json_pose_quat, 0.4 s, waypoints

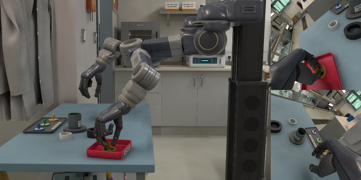R 537 -15 122, 0 0 -100, 84 55 0, 24, tips 15 28 125, 24 66 126, 7 66 125, -10 40 66, -22 39 59. L 424 374 31, 0 0 -100, -100 -9 0, 10, tips 14 -34 125, 24 -58 126, 6 -59 125, -10 -41 63, -21 -39 56. Base. Camera 321 1344 331, 2 -99 -14, -100 -2 0
{"right": {"position": [0.537, -0.015, 0.122], "rotation": [0.001, -0.477, -0.879, 0.001], "gripper": 0.024, "thumb": [0.015, 0.028, 0.125], "index": [0.024, 0.066, 0.126], "middle": [0.007, 0.066, 0.125], "ring": [-0.010, 0.040, 0.066], "little": [-0.022, 0.039, 0.059]}, "left": {"position": [0.424, 0.374, 0.031], "rotation": [0.001, 0.737, -0.676, 0.000], "gripper": 0.010, "thumb": [0.014, -0.034, 0.125], "index": [0.024, -0.058, 0.126], "middle": [0.006, -0.059, 0.125], "ring": [-0.010, -0.041, 0.063], "little": [-0.021, -0.039, 0.056]}, "base": [0.000, 0.000, 0.000]}

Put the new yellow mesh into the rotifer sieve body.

{"right": {"position": [0.537, -0.016, 0.121], "gripper": 0.023, "thumb": [0.015, 0.027, 0.125], "middle": [0.007, 0.067, 0.125], "ring": [-0.010, 0.040, 0.065], "little": [-0.021, 0.039, 0.059]}, "left": {"gripper": 0.024, "thumb": [0.015, -0.027, 0.125], "index": [0.024, -0.067, 0.126], "middle": [0.007, -0.066, 0.125], "ring": [-0.010, -0.041, 0.066], "little": [-0.021, -0.039, 0.060]}, "base": [-0.001, 0.001, 0.001]}
